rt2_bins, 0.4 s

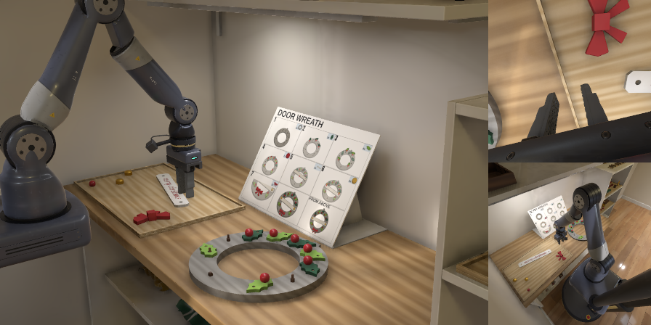R 448 -27 894, 0 -1 -100, -4 100 -1, 33. Base. Camera -244 -1414 1460, 51 80 -30, 84 -54 -3

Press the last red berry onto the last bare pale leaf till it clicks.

0 105 216 128 128 128 128 179 128 128 128
